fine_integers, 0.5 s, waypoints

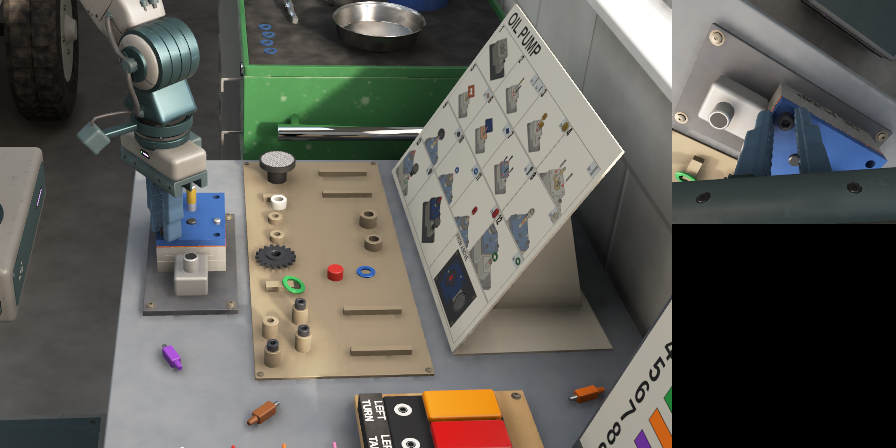R 379 -209 66, 0 0 -100, -59 80 0, 17. Base. Camera 432 -1311 766, 12 84 -53, 99 -11 5
37921,-20932,6614,-9806,29821,25,1659,0,0,0

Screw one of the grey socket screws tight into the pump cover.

37965,-20878,6600,-24992,19022,10,1659,-4,-1,5
